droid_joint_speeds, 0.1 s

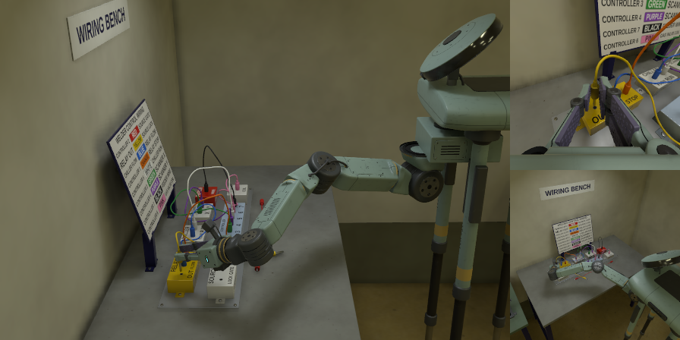R joints -20 107 -120 55 -126 92 103, 909 349 108, 81 -47 -35, -50 -87 2, 14. Torso joints 597. Base. Camera 634 1673 877, 6 -93 -37, -100 -5 -3

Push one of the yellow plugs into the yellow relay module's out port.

[0.03, -0.01, 0.00, 0.05, -0.01, 0.01, 0.04, 1.00, 0.000, 0.000, 0.000, 0.00]
